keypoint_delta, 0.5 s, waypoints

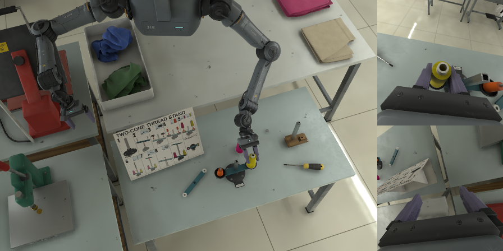R -576 1556 936, 27 94 -19, -95 23 -21, 94. L 244 1777 828, 23 64 -73, -96 1 -29, 40. Base. Camera 1899, -4 86 50, 100 4 0

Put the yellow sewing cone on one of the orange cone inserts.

R500500500 L500500500485500495515500505
